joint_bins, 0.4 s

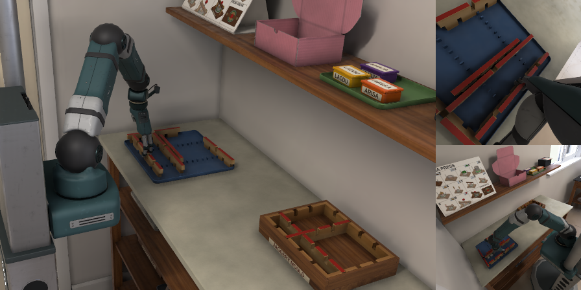R joints -55 42 90 48 143, 386 477 65, -2 60 -80, 3 -80 -60, 96, tips 15 -36 106, 25 130 106, 1 130 107. Torso joints 616. Base. Camera -214 -1279 908, 42 80 -42, 89 -45 5

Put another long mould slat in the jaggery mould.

130 128 123 133 156 255 128 128 128 125 126 129 130 129 127 128 128 128 128
